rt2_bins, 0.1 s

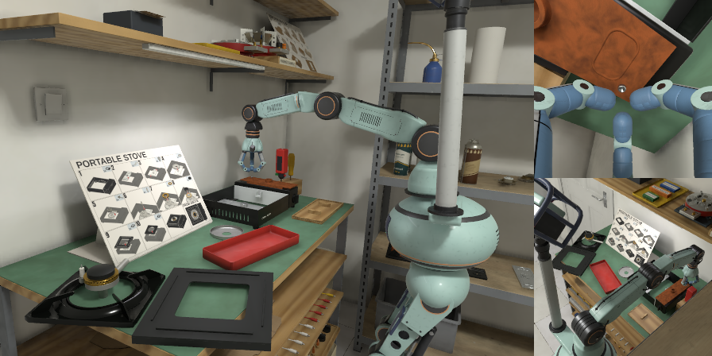R 695 -51 126, 0 -1 -100, 100 0 0, 16, tips 0 -16 132, 14 8 132, -14 8 132. Base. Camera -72 1291 443, 45 -87 -22, -88 -46 4

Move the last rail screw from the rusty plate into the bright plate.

0 127 127 122 128 128 128 227 128 128 128 128 128 128 128 128 128 128 128 128
